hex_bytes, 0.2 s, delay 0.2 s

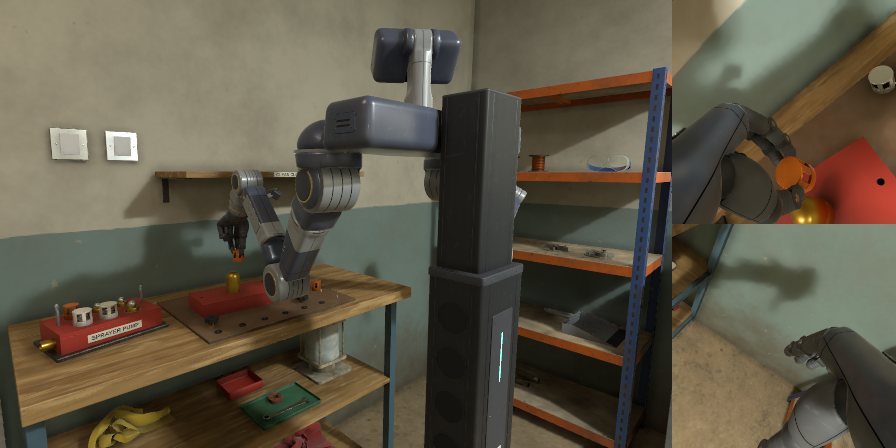R 532 284 1444, 0 100 0, -67 0 74, 96, tips 15 -12 123, 21 106 124, 4 106 125, -13 107 122, -28 104 102. L -294 232 1160, 0 100 0, 60 0 -80, 25, tips 15 -26 124, 23 -67 125, 6 -67 125, -10 -42 56, -22 -42 51. Base. Camera 398, 0 13 99, 100 0 0

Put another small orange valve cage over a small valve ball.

8008008008008008000008008008008008008008008008008008008008008008005B77C77EB7F97F86C2E2B800800800800800800800800800800800800800800800800800800
